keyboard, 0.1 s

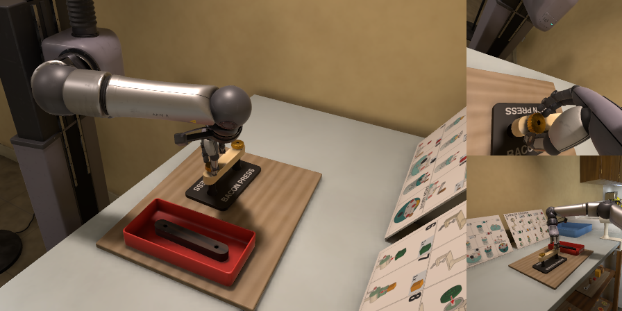R -32 464 682, 0 100 0, -24 0 97, 34, tips 12 16 104, 20 62 105, 6 63 105, -8 34 55. Base. Camera 559, 1 54 84, 100 -3 0

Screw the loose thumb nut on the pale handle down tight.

> x9
